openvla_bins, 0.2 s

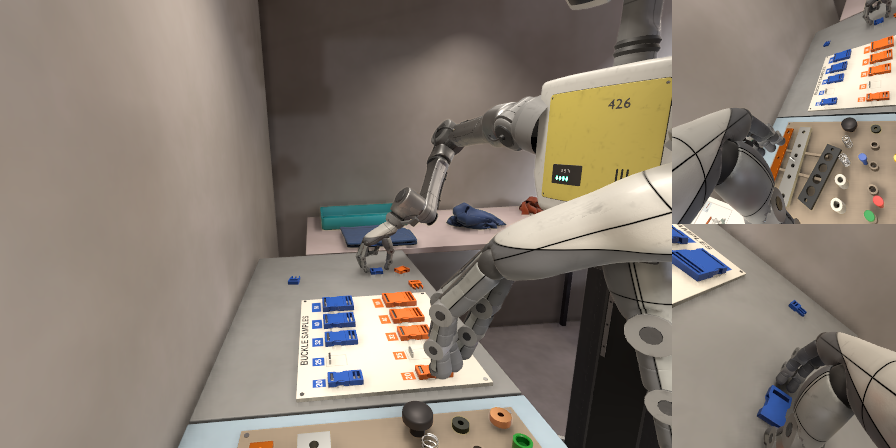R 131 138 1127, 4 97 23, -100 5 -5, 50, tips 13 17 134, 26 84 136, 6 83 136, -11 43 71. L 139 102 226, 4 97 24, 74 13 -66, 104, tips 9 10 133, 25 -112 135, 6 -113 135, -11 -113 131. Base. Camera 1224, -4 -97 -23

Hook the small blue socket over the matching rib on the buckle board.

129 131 128 128 128 128 102 128 130 128 128 125 128 128 125 128 128 128 128 128 128 128 128 128 128 255 128 128 128 128 128 128 128 128 128 128 128 128 128 128 128
